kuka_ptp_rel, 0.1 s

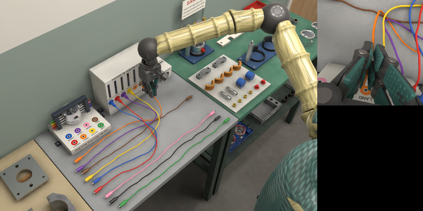R joints 120 32 61 93 -65 -79 64, 792 -114 119, -1 -1 -100, 21 98 -1, 5. Torso joints 470. Camera 131 654 1174, 41 -52 -75, -78 -63 0

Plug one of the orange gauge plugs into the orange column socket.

PTP_REL {A1 -0.62, A2 -0.53, A3 -0.10, A4 -0.51, A5 -0.31, A6 0.28, A7 -0.77}
GRIP(0.0)
